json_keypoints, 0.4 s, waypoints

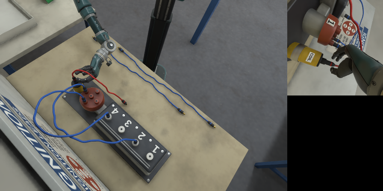R 549 -332 158, 59 -80 -14, 81 58 13, 27, tips 12 26 124, 25 68 125, 4 69 125, -10 41 59, -22 41 53. Base. Camera 932 1 930, -43 1 -90, -22 97 12
{"arm": {"points": [478.2, -236.6, 175.1, 529.9, -345.6, 154.9, 567.9, -318.5, 160.9], "thumb": [12.1, 26.3, 124.1], "index": [24.9, 67.6, 125.1], "middle": [3.9, 69.1, 124.8], "ring": [-9.9, 41.5, 59.2], "little": [-22.0, 40.6, 53.3]}, "base": [0.0, 0.0, 0.000]}

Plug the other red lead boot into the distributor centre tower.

{"arm": {"points": [415.7, -107.9, 211.6, 450.0, -219.2, 174.6, 491.3, -198.6, 180.1], "thumb": [15.3, 25.0, 123.9], "index": [23.9, 68.4, 125.2], "middle": [6.5, 68.5, 124.8], "ring": [-9.9, 40.8, 64.8], "little": [-21.6, 39.6, 58.2]}, "base": [0.1, 0.2, 0.000]}
